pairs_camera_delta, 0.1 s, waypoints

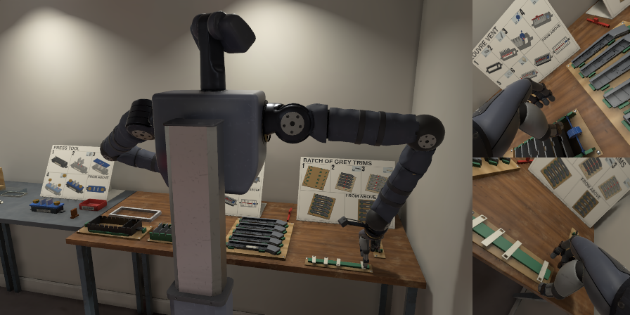R 444 350 1258, 1 97 25, 20 -25 95, 36, tips 15 11 125, 15 81 125, 6 43 74, -10 40 66, -22 39 59. L -120 216 1487, 2 97 26, -29 25 -92, 44, tips 15 -18 124, 21 -76 125, 4 -76 125, -13 -77 122, -28 -79 109. Base. Camera 705, -2 -97 -25

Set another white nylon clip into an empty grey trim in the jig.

R: position x=+0 y=+6 z=+2 grip=+1 thumb thumb_x=+0 thumb_y=+0 thumb_z=+0 index index_x=+0 index_y=+0 index_z=+0 middle middle_x=+0 middle_y=+0 middle_z=-1 ring ring_x=+0 ring_y=+0 ring_z=-1 little little_x=+0 little_y=+0 little_z=-1 | L: position x=+1 y=+0 z=+0 rotation rx=+0.0 ry=+0.5 rz=+0.2 grip=+1 thumb thumb_x=+0 thumb_y=+0 thumb_z=+0 index index_x=+0 index_y=+0 index_z=+0 middle middle_x=+0 middle_y=+0 middle_z=+0 ring ring_x=+0 ring_y=-1 ring_z=+0 little little_x=+0 little_y=+0 little_z=+0 | base forward=+0 left=+0 turn_left=+0.0
